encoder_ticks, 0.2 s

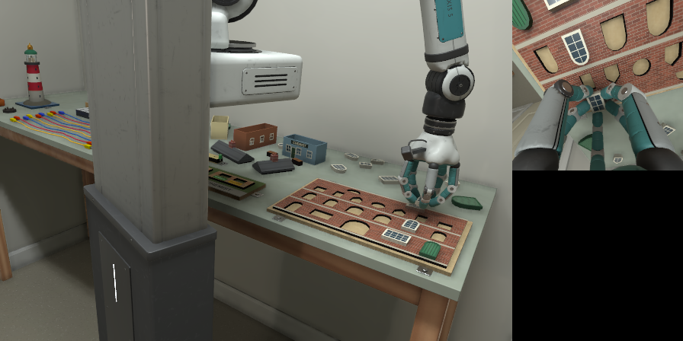R joints 33 45 116 1 20 -67, 438 -244 901, 0 0 -100, 84 54 0, 33, tips 0 -25 146, 20 -6 146, 13 17 146, -16 21 146, -19 -6 146. Torso joints 829. Base. Camera -372 -625 1244, 61 71 -35, 77 -63 6
2424,2556,3363,2056,2273,1291,33,0,-25,146,20,-6,146,13,17,146,-16,21,146,-19,-6,146,829,0,0,2048

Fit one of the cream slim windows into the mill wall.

2457,2564,3376,2058,2253,1249,18,0,-23,145,17,-6,145,11,15,145,-14,19,145,-15,-5,145,829,0,0,2048
